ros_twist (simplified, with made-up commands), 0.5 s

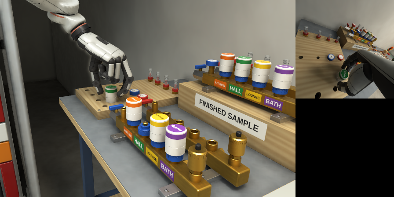R 608 30 929, 0 -1 -100, 63 -78 1, 51, tips 21 31 177, 34 103 178, 8 102 178, -14 57 87, -31 58 78. Base. Camera 153 -672 1202, 62 70 -34, 75 -66 2

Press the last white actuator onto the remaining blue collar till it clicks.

twist: {linear: {x: 0.002, y: -0.001, z: 0.002}, angular: {x: 0.01, y: 0.01, z: 0.65}}
gripper: {position: 0.050}
thumb: {thumb_x: 0.000, thumb_y: 0.000, thumb_z: 0.000}
index: {index_x: 0.000, index_y: 0.000, index_z: 0.000}
middle: {middle_x: 0.002, middle_y: -0.002, middle_z: 0.000}
ring: {ring_x: 0.000, ring_y: -0.001, ring_z: 0.010}
little: {little_x: 0.003, little_y: -0.004, little_z: 0.008}
cmd_vel: {linear: {x: 0.000, y: 0.000}, angular: {z: 0.000}}
